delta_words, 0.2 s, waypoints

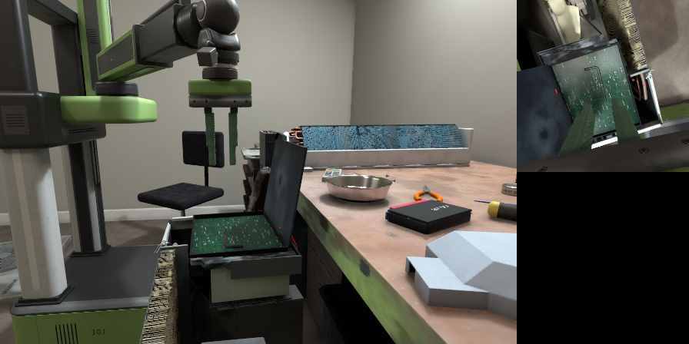R -69 81 578, 0 100 0, -99 0 -10, 26. Camera 873, 0 18 98, 100 1 0

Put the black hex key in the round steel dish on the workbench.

R right 1 down 48 tipaway 0
